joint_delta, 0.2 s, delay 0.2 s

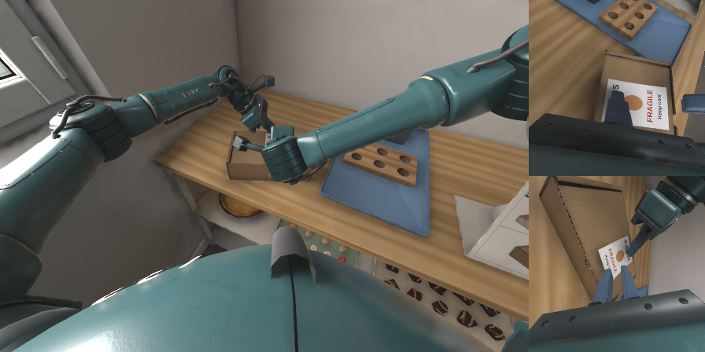R joints 104 11 -117 114 -140 78 26, 490 9 961, 79 5 -61, 61 4 79, 16. L joints 78 21 -82 58 -64 63 -62, 594 19 931, 1 -68 -74, -100 -2 0, 0. Torso joints 385. Base. Head 6 50. Camera 105 8 1308, 64 7 -77, 10 -99 0

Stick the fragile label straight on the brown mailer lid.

R557603517617530510479544 L501497499495499503501500 B500500500
